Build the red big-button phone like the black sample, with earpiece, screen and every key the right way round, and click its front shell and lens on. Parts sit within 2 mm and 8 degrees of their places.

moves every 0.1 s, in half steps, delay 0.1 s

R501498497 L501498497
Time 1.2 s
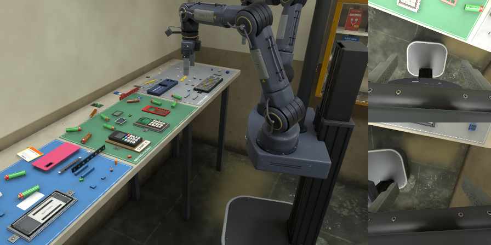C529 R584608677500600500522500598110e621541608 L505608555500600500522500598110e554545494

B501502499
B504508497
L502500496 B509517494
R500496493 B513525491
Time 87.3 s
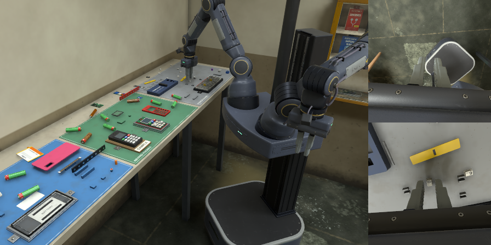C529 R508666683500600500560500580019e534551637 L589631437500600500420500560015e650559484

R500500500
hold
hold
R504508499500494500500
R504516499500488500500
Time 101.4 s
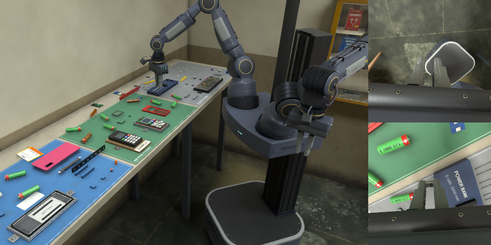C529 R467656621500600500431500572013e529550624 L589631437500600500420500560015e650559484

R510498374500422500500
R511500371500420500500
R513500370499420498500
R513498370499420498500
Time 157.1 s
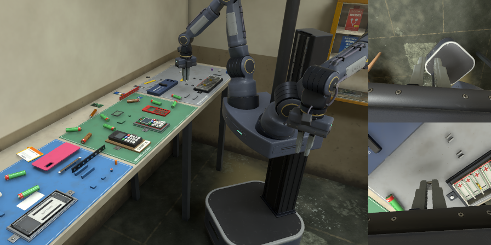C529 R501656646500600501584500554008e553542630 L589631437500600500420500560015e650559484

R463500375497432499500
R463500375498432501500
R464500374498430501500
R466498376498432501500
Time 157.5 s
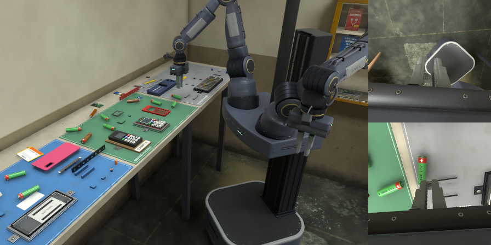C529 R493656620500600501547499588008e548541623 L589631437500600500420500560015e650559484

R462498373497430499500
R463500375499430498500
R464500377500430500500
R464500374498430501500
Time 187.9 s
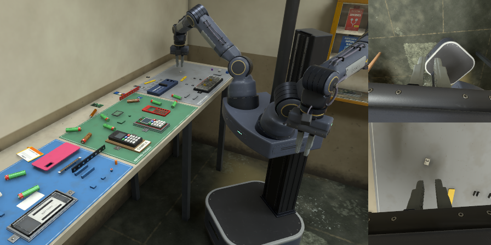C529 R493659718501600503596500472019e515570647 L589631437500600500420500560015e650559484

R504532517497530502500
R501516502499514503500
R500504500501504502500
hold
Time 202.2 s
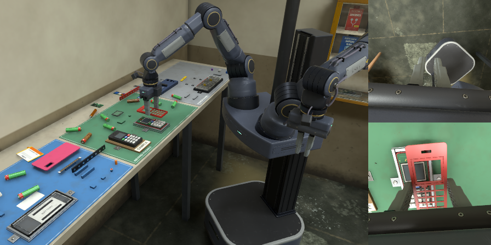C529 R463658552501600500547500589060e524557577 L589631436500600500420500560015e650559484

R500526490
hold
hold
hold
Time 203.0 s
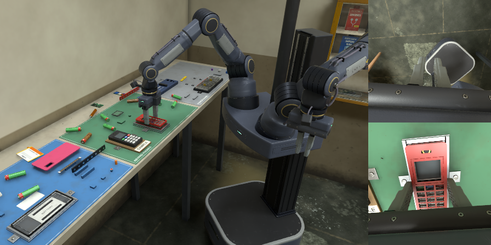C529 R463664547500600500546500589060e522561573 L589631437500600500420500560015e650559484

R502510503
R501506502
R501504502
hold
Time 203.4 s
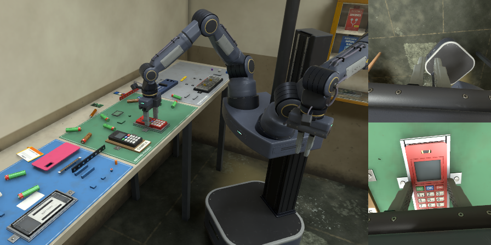C529 R463666547500600500546500589060e521562572 L589631437500600500420500560015e650559484

hold
R501500502500500500510
R501500502500500500507
hold
hold
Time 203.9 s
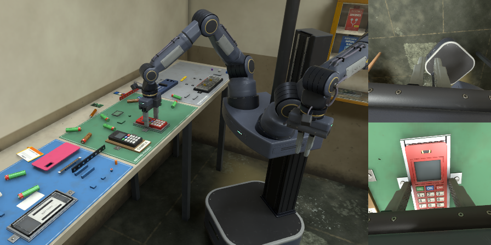C529 R463667546500600500546500589070e521562572 L589631437500600500420500560015e650559484

R501494504
R501486504
R502484503
R501490502
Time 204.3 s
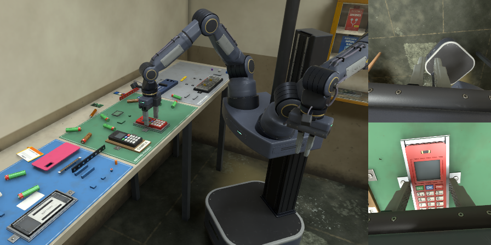C529 R463665547500600500546500589067e522562573 L589631437500600500420500560015e650559484

hold
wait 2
R501498502500500500485
hold
hold
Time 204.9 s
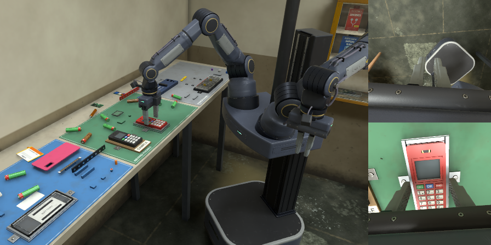C529 R463664547500600500546500589067e522561573 L589631437500600500420500560015e650559484

hold
hold
hold
R502500503
R502504503
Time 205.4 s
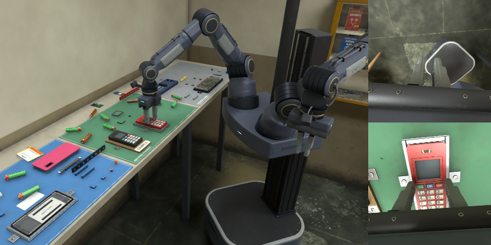C529 R463664547500600500546500589052e522561573 L589631437500600500420500560015e650559484

R501506502
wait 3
R501504502
R501508502
R501514502
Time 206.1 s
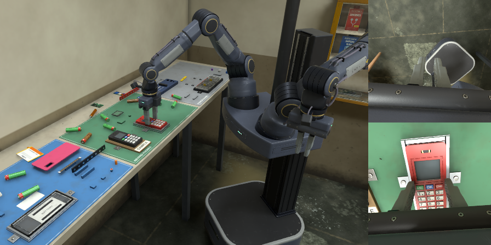C529 R463665547500600500546500589052e522562572 L589631437500600500420500560015e650559484

R501520502
R501524502
R501524502
R501526502
hold
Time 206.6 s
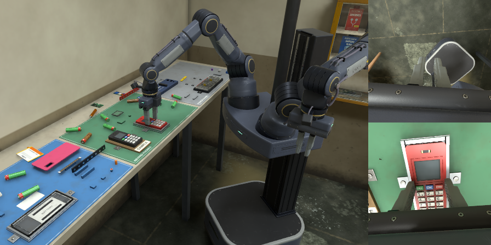C529 R463666547500600500546500589052e521562572 L589631437499600500420499560015e650559484

hold
R501506502
R501486502
R501468502
R502456503
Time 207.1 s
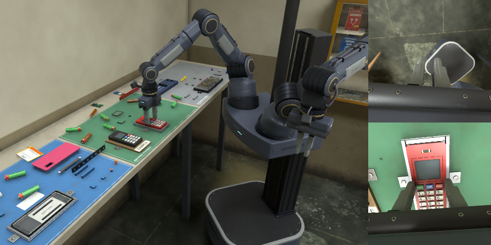C529 R463664547500600500546500589052e522562573 L588631436500600500420500560015e650559484

R502470503
hold
hold
hold
R501498502
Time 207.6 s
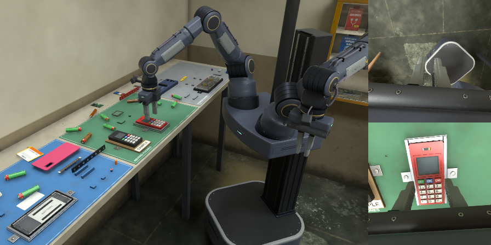C529 R463659547500600500546500589052e524559574 L589631437500600500420500560015e650559484

R499496503500500500507
R493488507
R481480515
R449482532500498500500
R419490551
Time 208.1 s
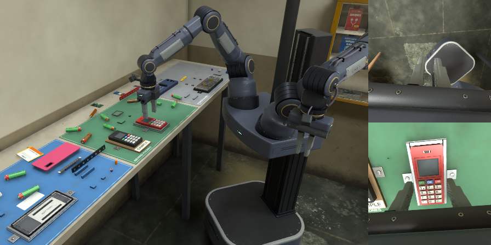C529 R461657548500600500547500589059e523559575 L589631437500600500420500560015e650559484

R399498562500496500500
R393500566
R393504566498494501500
R394510565498494501500
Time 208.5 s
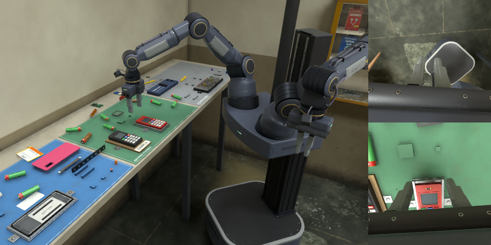C529 R441656559501600500544499590059e511568580 L588631437500600500420500560015e650559484

R408526556
R430540543501498502500
R461538524
R486528507
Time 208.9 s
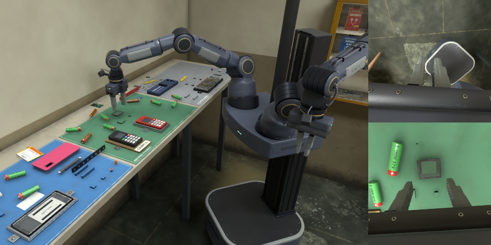C529 R422661571501600500542499591059e496586586 L588631437500600500420500560015e650559484

R498516501
hold
hold
hold
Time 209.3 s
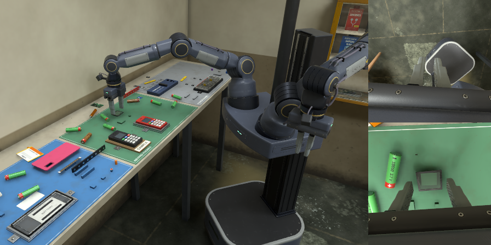C529 R420666572500600500541500591059e495589586 L589631437500600500420500560015e650559484

R501506502
R501514502
R502518503
R502514503
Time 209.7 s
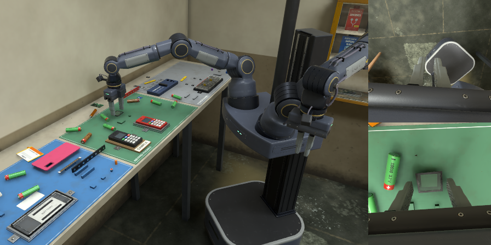C529 R420668572500600500541500591059e495590586 L589631437500600500420500560015e650559484

R501508502
R501502502
hold
hold
R501498502500500500486
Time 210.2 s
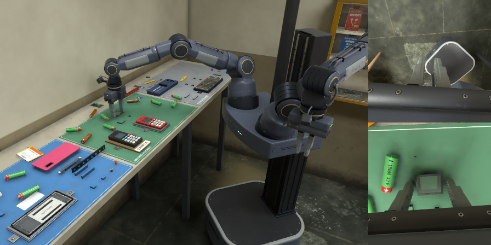C529 R420669573500600500541500591059e494591586 L589631437500600500420500560015e650559484

hold
hold
hold
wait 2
R503490501498500501497
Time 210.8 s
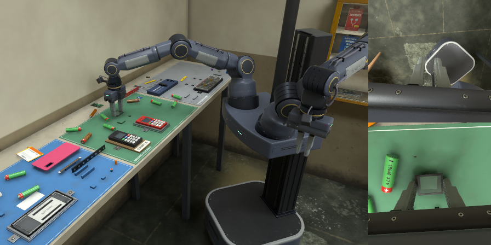C529 R420669572500600500541500591047e494591586 L589631437500600500420500560015e650559484

R503476501
R519454492
R543438478
R571440459500502500500
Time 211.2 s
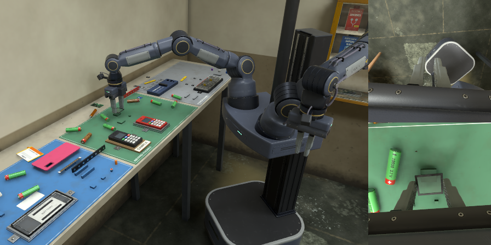C529 R422663571500600500541500591047e496587586 L588631437500600500420500560015e650559484

R592462447502504499500
R605484440502506499500e570428464
R606498439500506500500e568440465
R598510445499504498500
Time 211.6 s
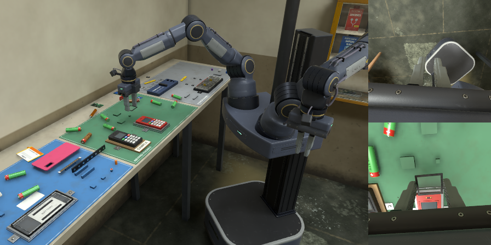C529 R441656559500600500544500590047e509569580 L589631437500600500420500560015e650559484

R585522454499504498500
R561530468
R529530485
R509522496
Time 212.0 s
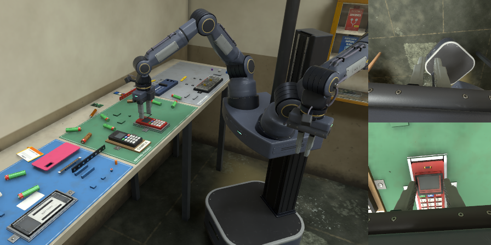C529 R457661550500600500546500589047e519562575 L589631437500600500420500560015e650559484

R504510502
R501500502
hold
hold
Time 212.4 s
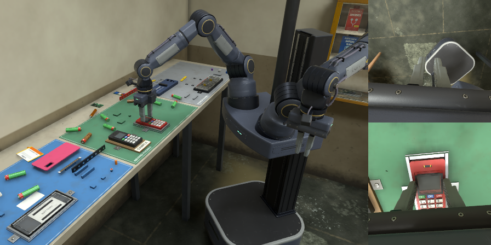C529 R457663550500600500546500589047e519563574 L589631437500600500420500560015e650559484

R499504503
R499508503500502500500
R501508502
R501504502
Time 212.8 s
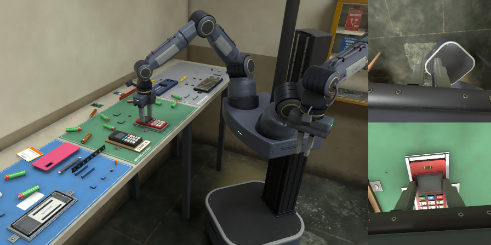C529 R457665550500600500547500588047e518564574 L589631437500600500420500560015e650559484

R501502502
hold
hold
hold
R501498502500500500507
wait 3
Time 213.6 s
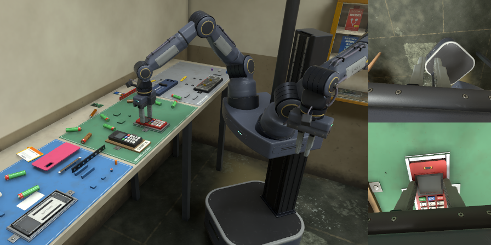C529 R457665550500600500547500588047e518564574 L589631437500600500420500560015e650559484

hold
hold
R502496503
R502492503500498500500
R501490502
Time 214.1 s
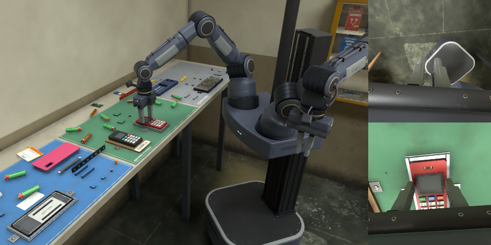C529 R457665550500600500547500588054e518564574 L589631437500600500420500560015e650559484

hold
R501498502
hold
hold
R501498502498500501482
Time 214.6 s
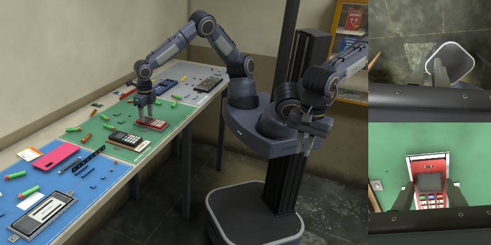C529 R457664549500600500546500589054e519563574 L589631437500600500420500560015e650559484

hold
R502498503500500500500
hold
hold
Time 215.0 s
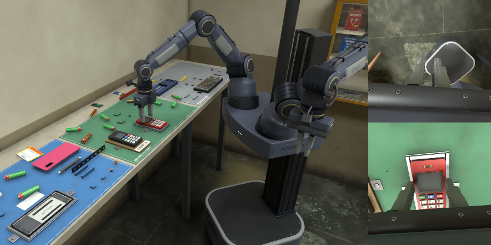C529 R457664550500600500546500589050e519563574 L589631437500600500420500560015e650559484

hold
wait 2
R501502502
R501506502
R501506502
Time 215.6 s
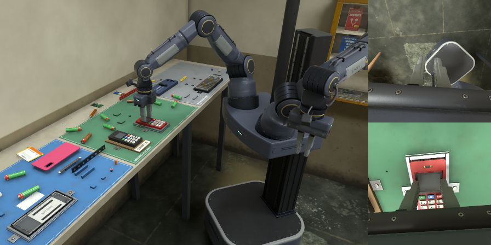C529 R457664549500600500546500589036e519563574 L589631437500600500420500560015e650559484

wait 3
R501502502
R499508503
R499514503
R501518502
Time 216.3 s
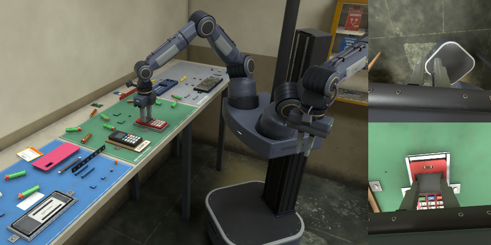C529 R457665549500600500546500589036e518564574 L589631437500600500420500560015e650559484

R502520503
hold
R499520503
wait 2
R501504502
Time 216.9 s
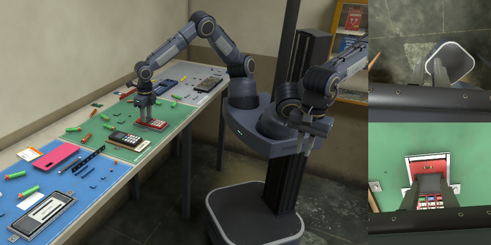C529 R457665549500600500546500589036e518564574 L589631437499600500420499560015e650559484

R501486502
R501468502
R501456502
R501470504
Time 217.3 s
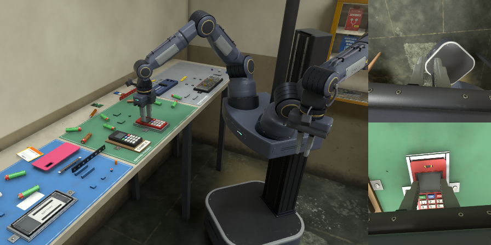C529 R457663549500600500546500589036e519563575 L588631437500600500420500560015e650559484

hold
hold
hold
R512480506500500500540
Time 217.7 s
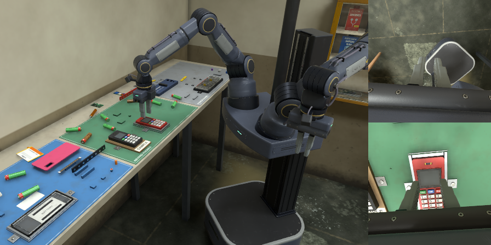C529 R457659550500600500546500589036e520562575 L589631437500600500420500560015e650559484

R523458513500500500540
R539424522500500500540
R551400528500500500540
R555394530500500500538
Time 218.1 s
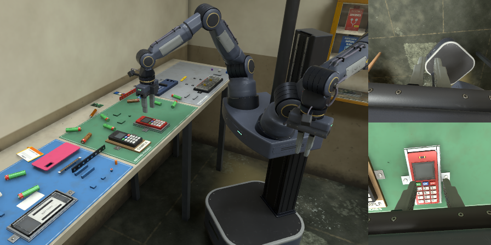C529 R461650552500600500546500589052e526556579 L589631437500600500420500560015e650559484

R551404528
R536430521
R523456516
R510480508
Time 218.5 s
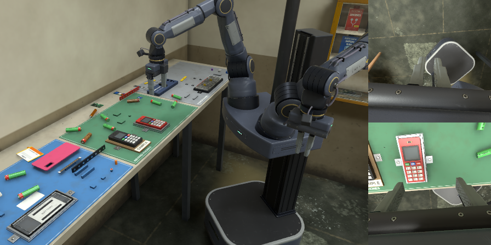C529 R472631557500600500546500589090e538546589 L589631437500600500420500560015e650559484

hold
hold
hold
hold
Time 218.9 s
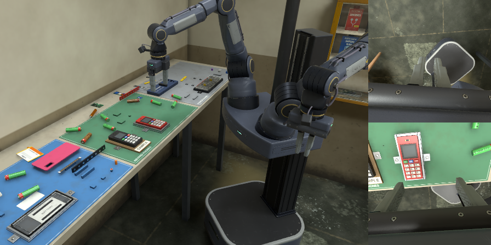C529 R473628558500600500546500589090e539545591 L589631437500600500420500560015e650559484

hold
hold
hold
hold
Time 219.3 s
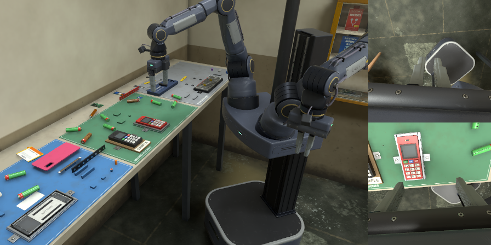C529 R473628558500600500546500589090e539545591 L589631437500600500420500560015e650559484

hold
hold
